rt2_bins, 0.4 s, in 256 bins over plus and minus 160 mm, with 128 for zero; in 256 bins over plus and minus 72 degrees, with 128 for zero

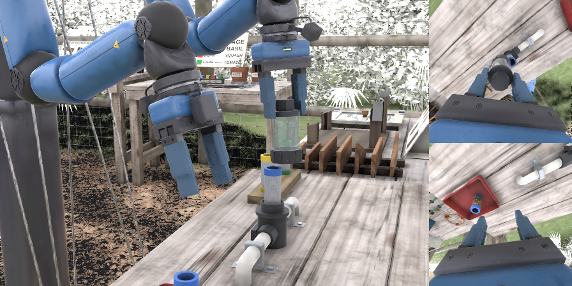R 561 -316 187, 33 -7 -94, 21 98 0, 62. L 573 -32 247, 11 -3 -99, -66 -75 -5, 51. Base. Camera 913 -959 402, -45 87 -21, 89 46 -1

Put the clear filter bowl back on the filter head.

0 128 128 128 128 128 128 86 117 107 120 129 131 123 155 128 128 128
